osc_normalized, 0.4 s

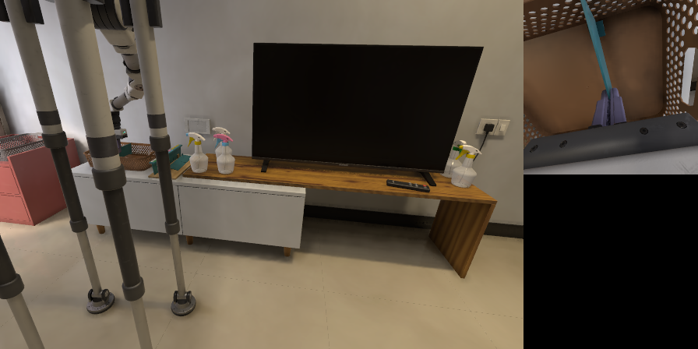R 724 321 472, 0 1 -100, 16 99 1, 2. Base. Camera -640 -459 905, 93 -1 -38, 0 -100 3

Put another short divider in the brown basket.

[0.002, -0.003, -0.070, -0.002, 0.004, 0.000, 0.59, 0.000, 0.000, 0.000]
